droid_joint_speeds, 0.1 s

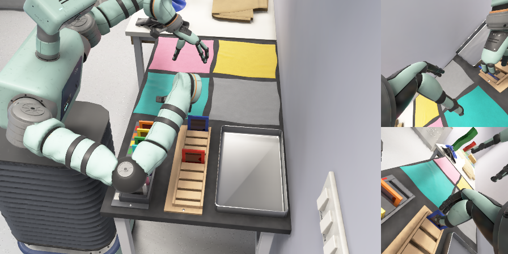R joints 87 41 -48 98 121 -90 8, 502 9 117, -1 -1 -100, -1 100 -1, 15, tips 13 25 105, 18 53 105, 3 53 106. L joints 109 69 -57 123 117 -116 116, 500 137 232, 0 0 -100, -100 0 0, 81, tips 13 10 103, 18 -89 104, 3 -90 105. Torso joints 137. Base. Camera 628 -935 973, -8 71 -70, 99 11 0

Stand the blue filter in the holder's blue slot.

[0.14, -0.35, -0.03, -0.61, -0.06, -0.05, -0.25, 0.80, 0.000, 0.000, 0.000, 0.000, 0.000, 0.000, 0.000, 0.000, 0.000, 0.00, 0.00, 0.00, 0.00, 0.00, 0.00, 0.00, 0.00, 0.000, 0.000, 0.000, 0.000, 0.000, 0.000, 0.000, 0.000, 0.000, -0.001, 0.000, 0.000, 0.00]
